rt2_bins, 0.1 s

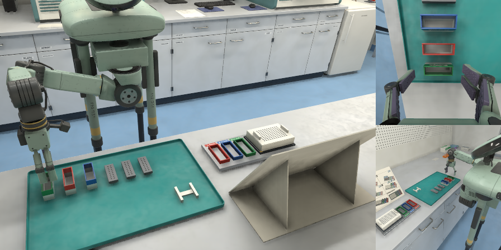R 592 -319 996, 0 1 -100, 100 1 0, 100. Base. Camera 1384 -217 1600, -77 33 -54, 38 92 3

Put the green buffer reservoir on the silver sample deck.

0 128 125 122 128 128 128 43 128 128 128
